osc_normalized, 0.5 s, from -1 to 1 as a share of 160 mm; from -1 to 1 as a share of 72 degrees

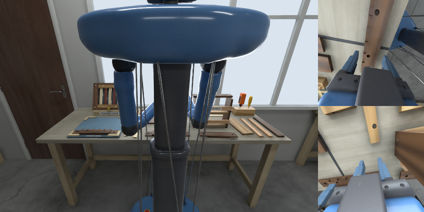R 445 -148 81, 0 0 -100, 0 -100 0, 40. L 322 28 69, 0 0 -100, -100 0 0, 71. Base. Camera -650 44 648, 92 0 -38, 0 -100 0

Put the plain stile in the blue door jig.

[0.000, 0.000, 0.000, 0.000, 0.000, 0.000, 0.16, 0.001, -0.007, -0.193, 0.000, 0.000, -0.007, -0.51, 0.000, 0.000, 0.000]
